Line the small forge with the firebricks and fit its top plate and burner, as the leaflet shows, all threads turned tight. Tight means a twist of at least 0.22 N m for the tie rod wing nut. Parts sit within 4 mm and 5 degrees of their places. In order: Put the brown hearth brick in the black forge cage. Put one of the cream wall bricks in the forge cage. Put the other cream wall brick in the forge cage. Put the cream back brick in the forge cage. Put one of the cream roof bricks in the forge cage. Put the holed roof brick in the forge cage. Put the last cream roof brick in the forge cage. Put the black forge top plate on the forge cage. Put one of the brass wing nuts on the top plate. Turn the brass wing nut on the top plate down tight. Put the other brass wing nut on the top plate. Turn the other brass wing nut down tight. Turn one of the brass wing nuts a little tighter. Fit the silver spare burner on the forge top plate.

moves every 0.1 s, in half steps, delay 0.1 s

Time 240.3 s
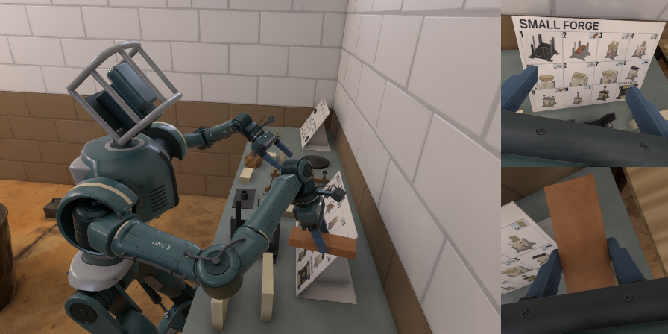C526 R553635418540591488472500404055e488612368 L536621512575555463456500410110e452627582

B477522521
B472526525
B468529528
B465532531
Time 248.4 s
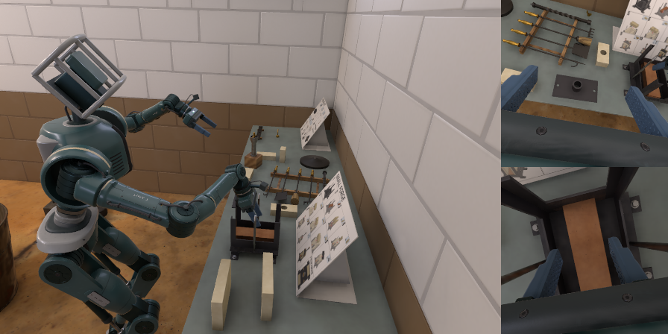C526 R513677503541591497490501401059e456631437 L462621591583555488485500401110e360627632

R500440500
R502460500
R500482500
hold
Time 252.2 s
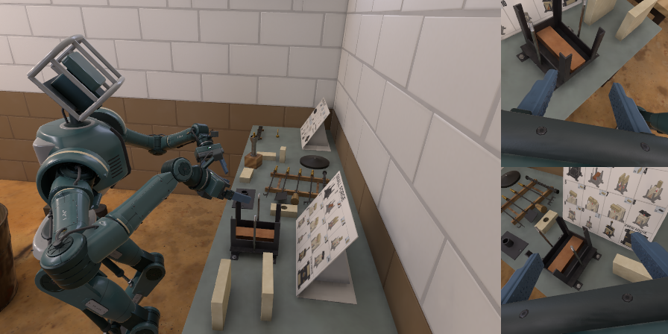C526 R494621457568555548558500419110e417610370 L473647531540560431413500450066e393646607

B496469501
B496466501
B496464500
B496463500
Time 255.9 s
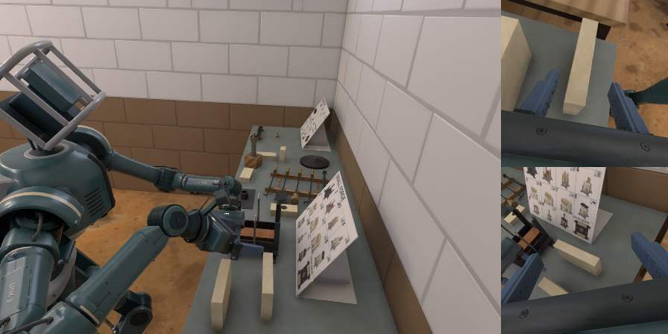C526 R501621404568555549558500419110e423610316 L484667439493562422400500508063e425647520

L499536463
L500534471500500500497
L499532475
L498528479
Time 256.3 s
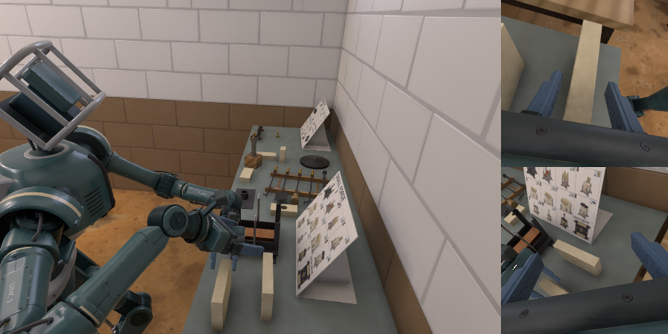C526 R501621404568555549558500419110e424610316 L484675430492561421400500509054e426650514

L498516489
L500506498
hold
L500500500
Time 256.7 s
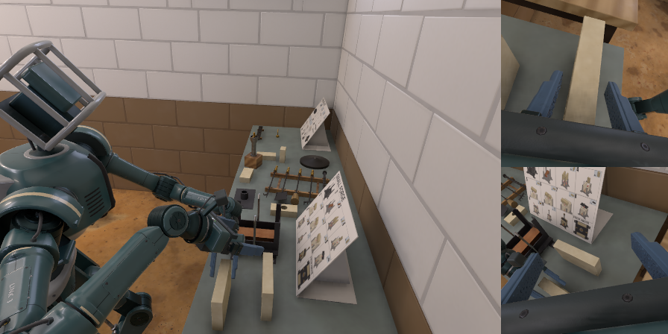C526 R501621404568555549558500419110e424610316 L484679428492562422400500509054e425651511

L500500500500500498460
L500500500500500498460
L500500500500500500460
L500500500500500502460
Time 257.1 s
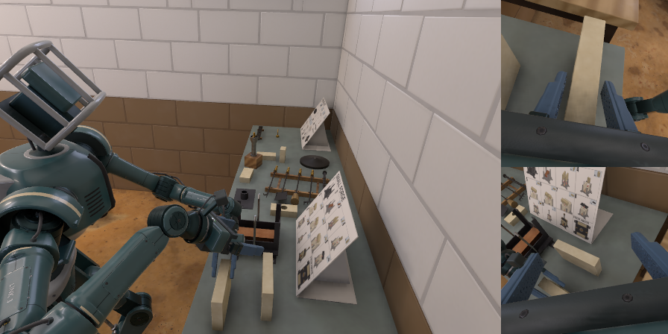C526 R501621404568555549558500419110e424610316 L484679428493562422400500509040e425651512

L500500500500500500465
hold
L500496500
L500486500
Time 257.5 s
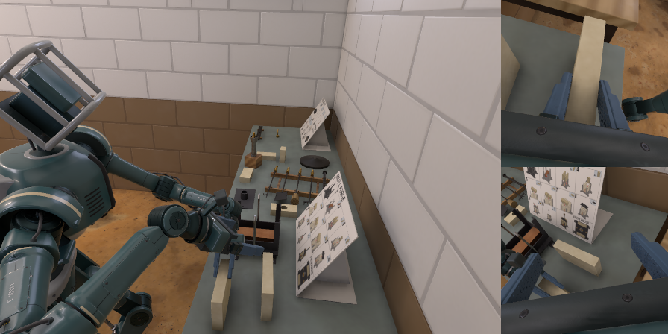C526 R501621404568555549558500419110e424610316 L484679428493562422400500509032e425651512

L500470500
L500454500
L500448500
L500456500e504492501
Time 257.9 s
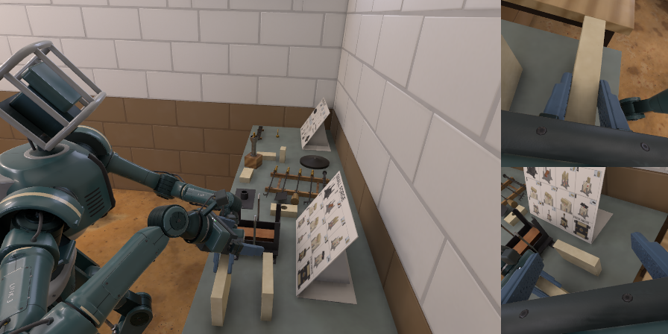C526 R501621404568555549558500419110e424610316 L484673428493562422400500509032e426649512

L500468500
L500484500
L500492500
L500496500
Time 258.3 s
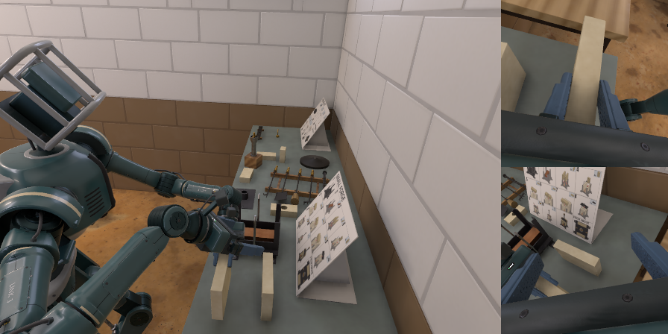C526 R501621404568555549558500419110e423610316 L484667428493562422400500510032e427647513

hold
L502492502498496502500
L507470518498484502500
L513442537498472500500
L521414557498460500500
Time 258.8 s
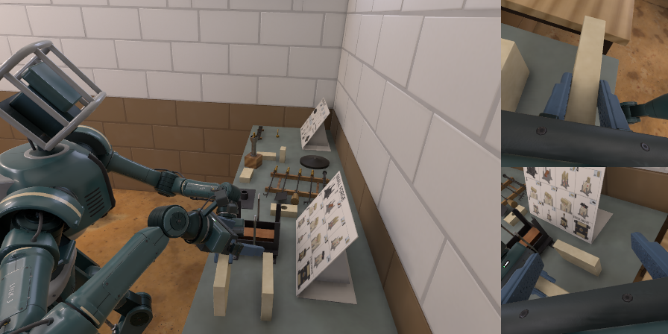C526 R501621404568555549558500419110e423610316 L485664430498562421400499502032e427647514

L524402570498450500500
L528402583498446500500
L529412596498446500500
L533426609496444499500
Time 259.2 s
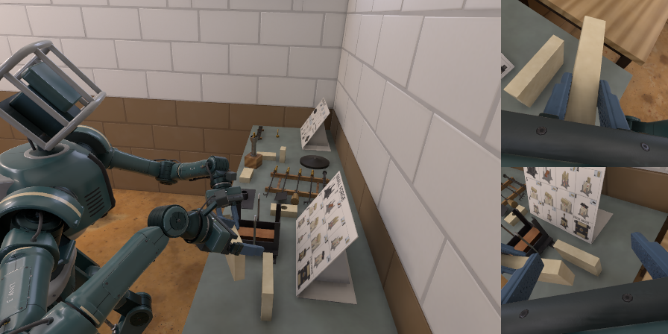C526 R501621404568555549558500419110e423610316 L490645446526562426406500466032e424643529

L533440617498444500500e472482558
L532448621498446500500
L532448623498446500500
L532452625498446500500
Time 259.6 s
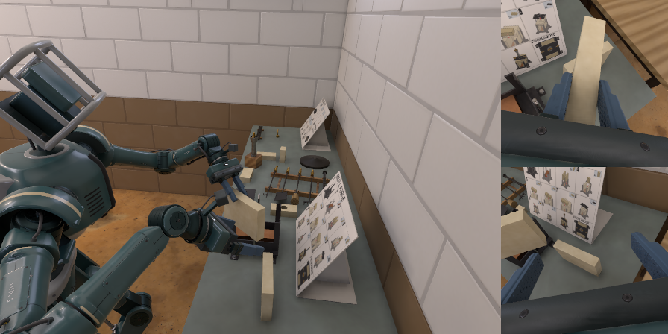C526 R501621404568555549558500419110e423609316 L497632471554562442427499432032e418638541

L531458627498446500500
L528484622498446500500
L525512617500446500500
L520540600500450500500
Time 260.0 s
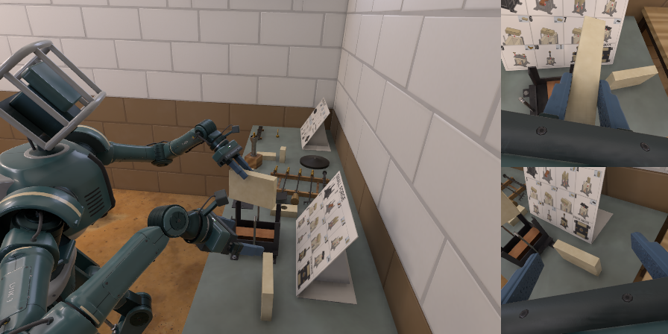C526 R501621404568555549558500419110e423609316 L503627497571562468460498408032e413633550

L518552583500458500500
L511548557500470500500
L506530538500480498500
L503512517500490498500
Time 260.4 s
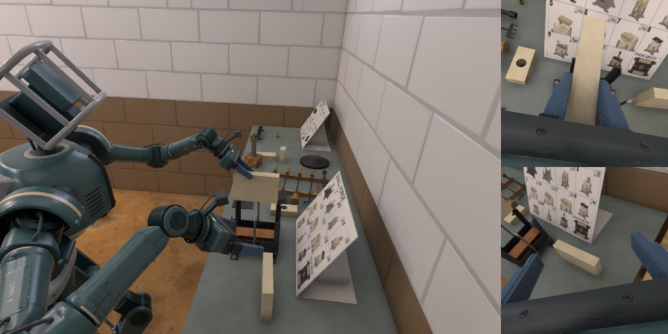C526 R501621404568555549558500419110e423609316 L507637513577562489487498401032e407637553

L499504506
hold
hold
L500496498500500498500
hold
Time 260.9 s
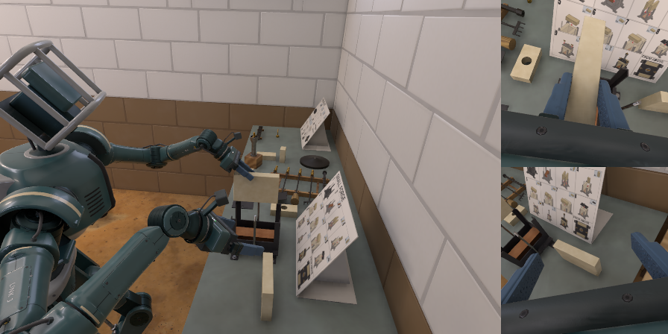C526 R501621404568555549558500419110e423609316 L507638515578562491489499401032e406638553

L500498498
L501500496500502498500
L504504493
L506506491500502498500
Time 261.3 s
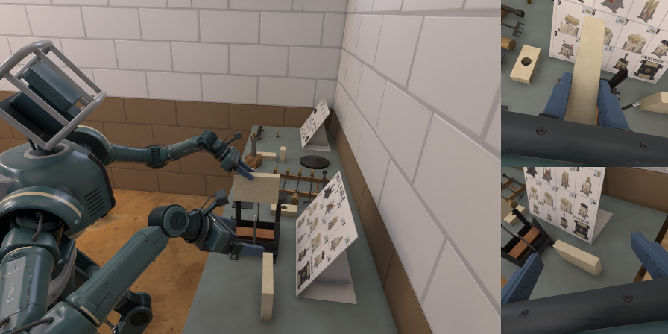C526 R501621404568555549558500419110e423609316 L507638514578562491489499401032e407638553

L506504491500502498500
L506504493500502498500
L506504493500502498500
L504504493500502498500
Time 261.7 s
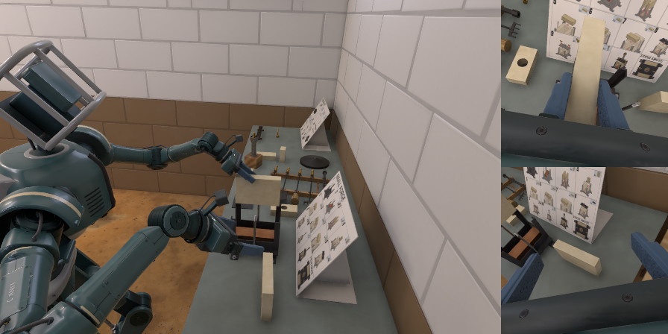C526 R501621404568555549558500419110e423609316 L509640512578562490488499401032e407639552

L501504494500502498500
L500506498
L500508500
L500508500
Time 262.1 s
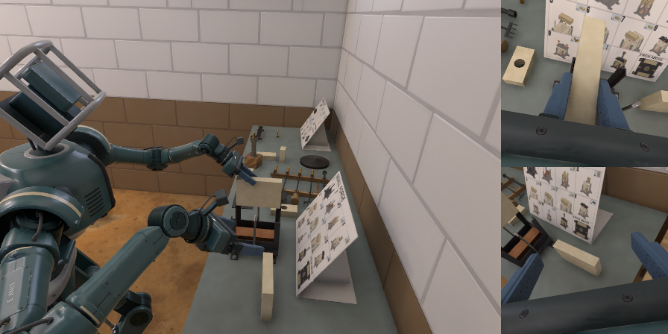C526 R501621404568555549558500419110e423609316 L509642511578562489487500401032e408639552

L500508500
L500508500
L500498500500500500500
hold
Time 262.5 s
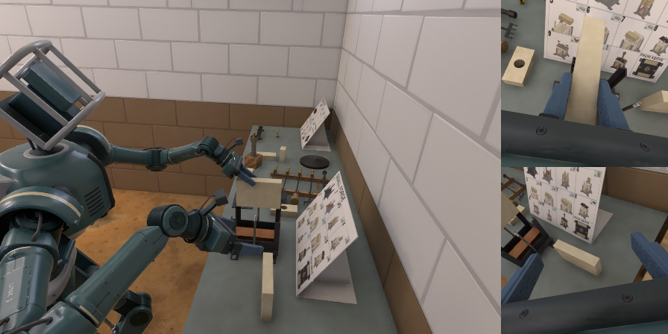C526 R501621404568555549558500419110e423609316 L509643511579560489487500401032e407640552

hold
hold
hold
hold
L502494500500500502500
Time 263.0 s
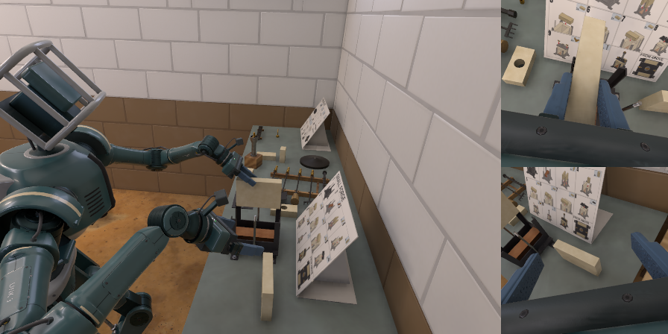C526 R501621404568555549558500419110e423609316 L509642511578561489487500401032e407640552

L504490501
L502488500
hold
hold
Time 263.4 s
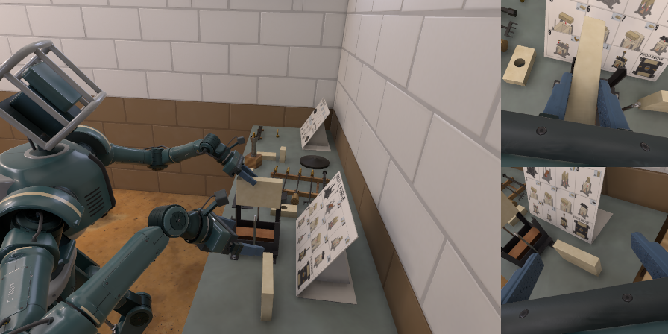C526 R501621404568555549558500419110e423609316 L510641511577562489486500401032e408639551

L500498500
hold
L498500500
L496502499498502498500
L496502499
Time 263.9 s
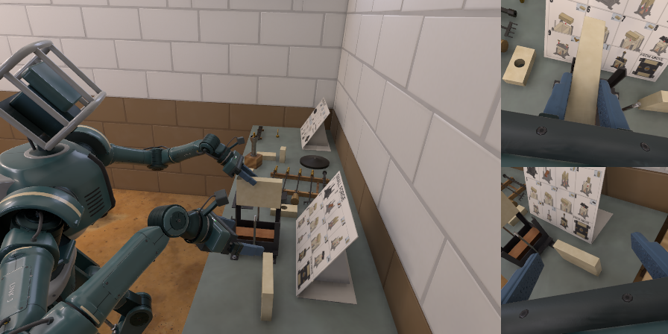C526 R501621404568555549558500419110e423609316 L510642512578562489486499401032e408639551

L498504500
L498506500
L498506500
hold
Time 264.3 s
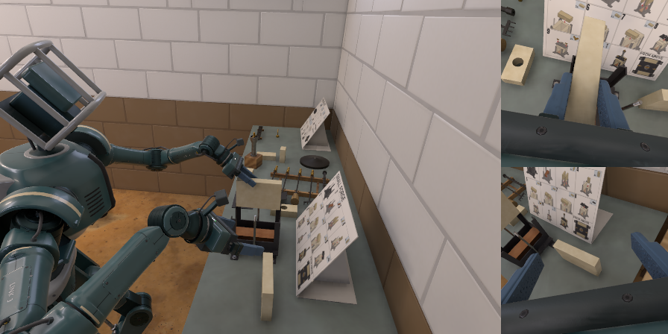C526 R501621404568555549558500419110e423609316 L509643512578562488486499401032e407640552

hold
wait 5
L500520500
L500546500
L500560502
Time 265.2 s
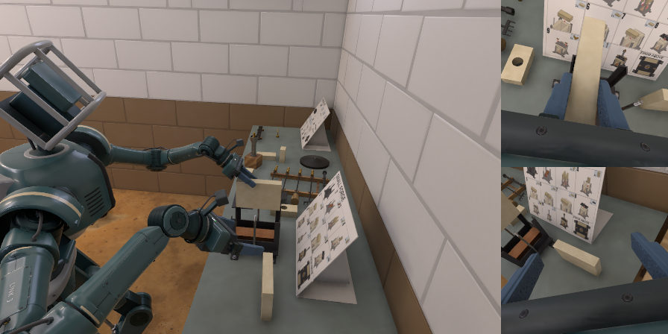C526 R501621404568555549558500419110e423609316 L509645511578562488486499401032e406641552

L498558502
L498554502
L498552502
L500542502
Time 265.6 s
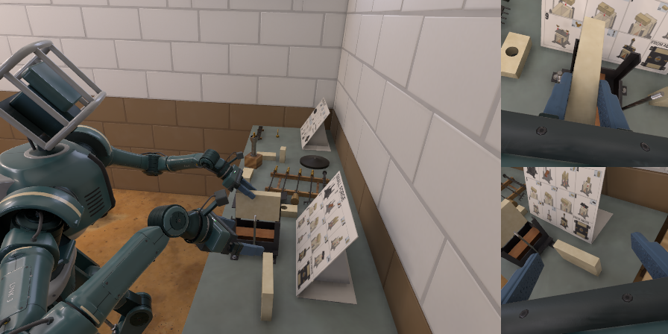C526 R501621404568555549558500419110e423609316 L509658512578562488486499401032e403646551

L498532500500500500500
L498516500
hold
hold
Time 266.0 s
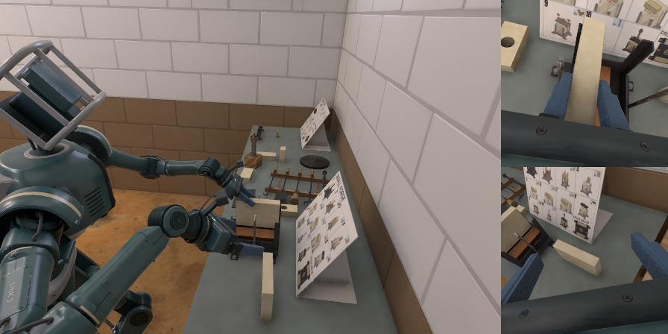C526 R501621404568555549558500419110e423609316 L509666512578562488486499401032e401649550

hold
L500498500
L500500500
L500504500500498498500
L500506500
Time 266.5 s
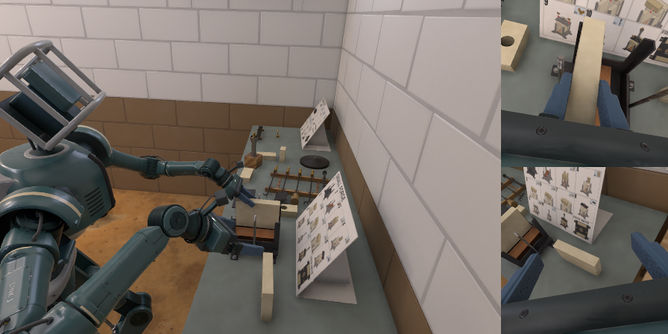C526 R501621404568555549558500419110e423609316 L509666512578562488486499401032e401649550

L498508500500500498500
L498508500
L498508502
L500508500
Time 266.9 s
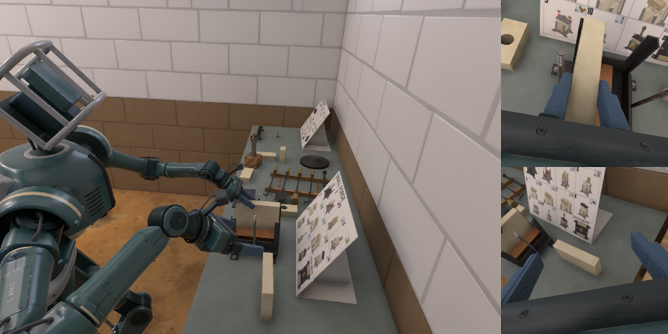C526 R501621404568555549558500419110e423609316 L509668512578562489487499401032e400650550

L500508500
L498508500
L498506500
L500506500
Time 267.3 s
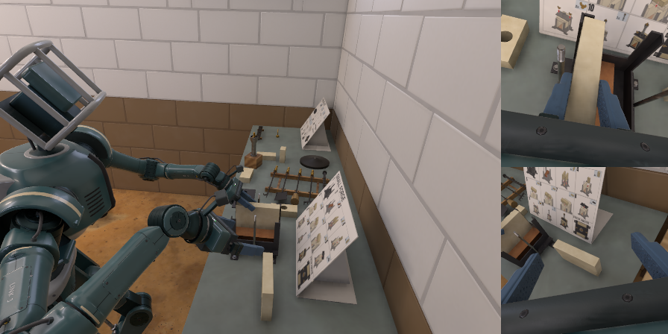C526 R501621404568555549558500419110e423609316 L509671512578562489487499401032e400651549

L500506500
L498508500
L498508500
L498508500
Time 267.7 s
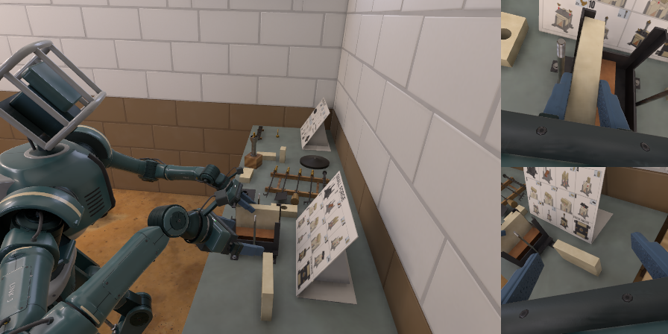C526 R501621404568555549558500419110e423609316 L509673512578562489487499401032e399651549

L500504500
hold
hold
L500498500
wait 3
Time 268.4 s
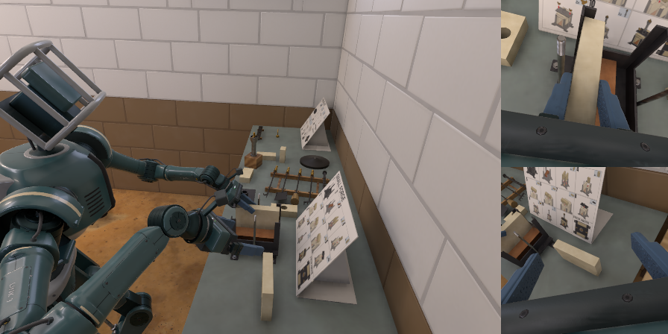C526 R501621404568555549558500419110e423609316 L509673512578561489487499401032e399652549

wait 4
L500500500500500500510
L500500500500500500506
hold
hold
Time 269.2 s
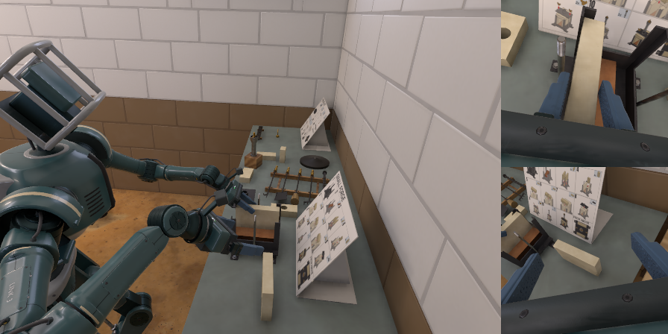C526 R501621404568555549558500419110e423609316 L509673512578561489487499401038e399652549

L498498500
L490488500
L483474503
L476462505
L473454505
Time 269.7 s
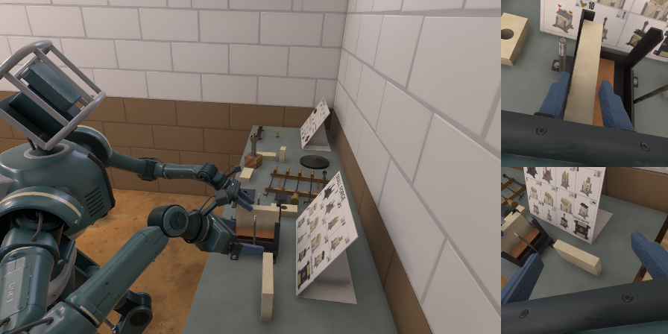C526 R501621404568555549558500419110e423609316 L507669512578561489487499401038e398651550

L468448506
L469450504
L475460503
L485474503
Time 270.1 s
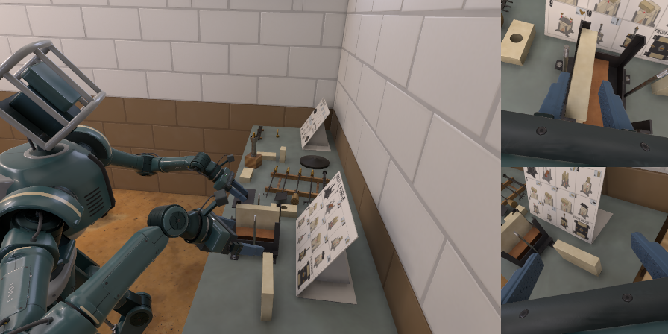C526 R501621404568555549558500419110e423609316 L500659513578561489487499401038e395648554

L494488501
L498496500
hold
L500500500
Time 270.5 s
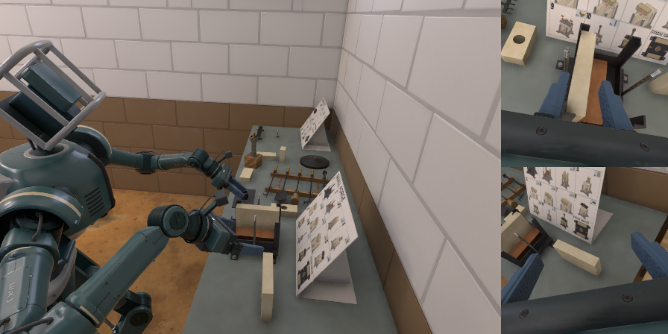C526 R501621404568555549558500419110e423609316 L499656513578561489487499401038e395646556

hold
hold
L500502502
hold
L502502500
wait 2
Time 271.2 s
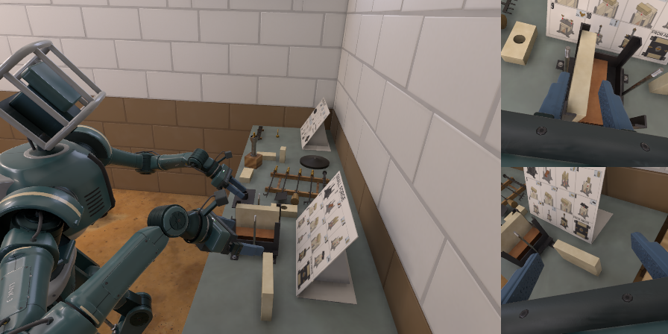C526 R501621404568555549558500419110e423609316 L499657514578561489487499401038e395646556

R502504500500498500500 L496496501
R509522506500486502500 L477476512
R518544514498474502500 L458450526498500498500
R527564520496462501500 L439426537499500494500
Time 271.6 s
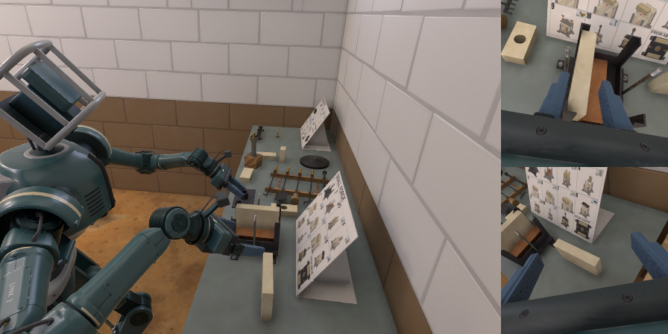C526 R501623405566555551562500421110e423610316 L497655514578561489486499401038e393646557

R532578523495452503485 L428416542499500494540
R534586523495448503500 L422410543499500494540
R534588523495448503460 L422408543499500494540
R534588521493448503466 L428416540499502496540
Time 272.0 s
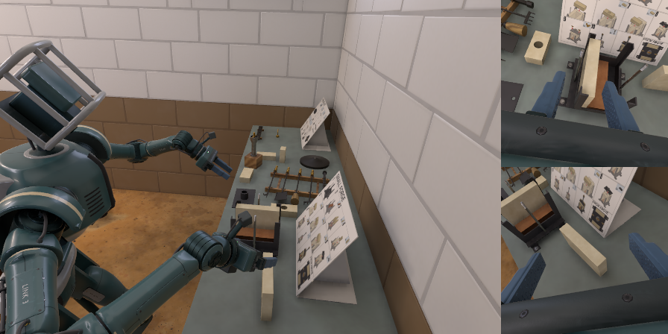C526 R508638410545558568584500445100e429615319 L483638523581558489487500401052e381636567

R533584519494448501500 L439426537499502496540
R527576518494454501500 L456446526499500496540
R523564515494462499500 L470464516
R518546510496472499500 L484482507
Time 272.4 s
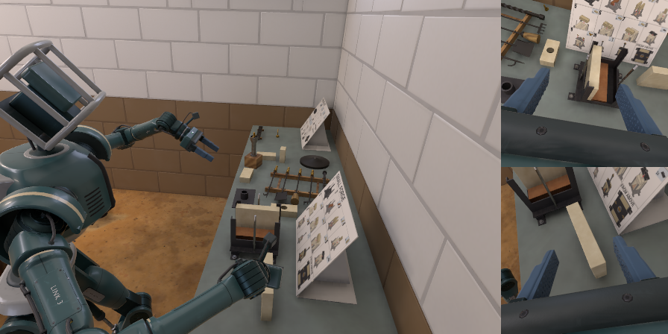C526 R514656414516561577598501479066e441626331 L470623530583555488486500401088e366624573

R511532506498480500500 L495494503
R505516503
R502504500498498500500
hold
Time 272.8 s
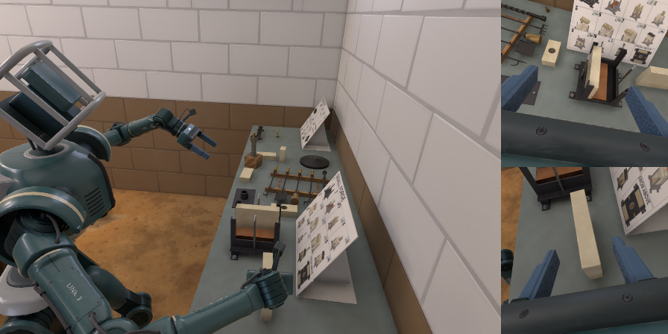C526 R517663416504562578600500495066e447630338 L468621531583555488486500401110e364621573

hold
R501522525500500500496
R502544549500498500493
R503550556
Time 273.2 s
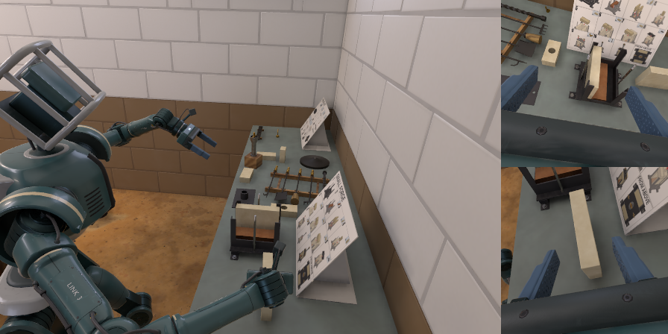C526 R517665417504562578600500494066e447630339 L468620531583555488486500401110e364621573

R503544546500498500497
R501540535
R502538529
R503534525
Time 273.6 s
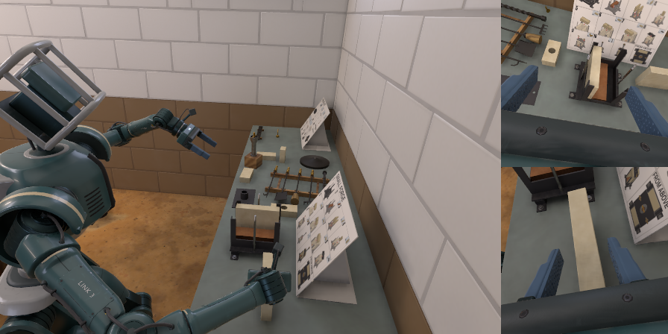C526 R517674428503562578600500496056e450635346 L468621531583555488486500401110e364621573

R502528521
R500516510
R500506502498500500497
hold
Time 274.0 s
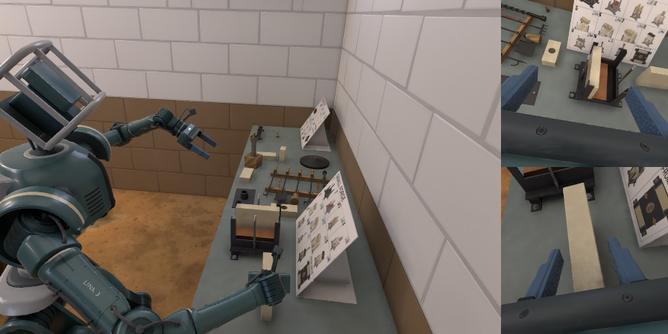C526 R517680432503562578600500496056e451638349 L468621531583555488486500401110e364621573

hold
hold
hold
R500500500500500500460
R500500500500500500460
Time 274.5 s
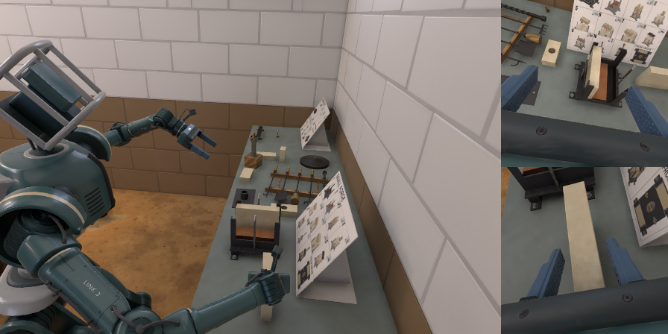C526 R517680432503563578600500496053e451638349 L468621531583555488486500401110e364621573

R500500500500500500460
R500500500500500500464
hold
hold
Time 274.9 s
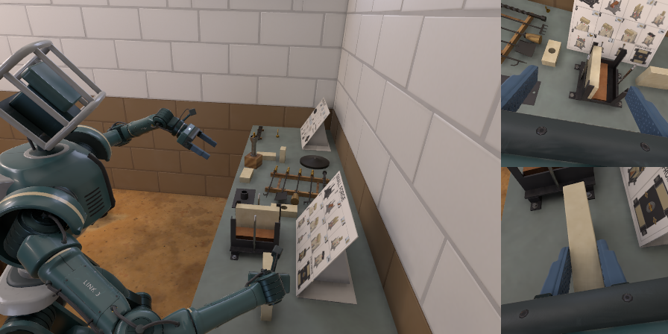C526 R517680432503563578600500496032e451638349 L468621531583555488486500401110e364621573

R500492500
R500480500
R502462500
R502450500
R500448500504500499500
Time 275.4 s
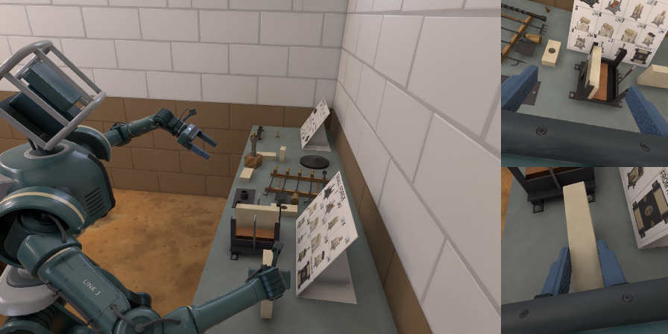C526 R517676432503564577600500496032e452636349 L468621531583555488486500401110e364621573

R498460500
R500474500
hold
hold
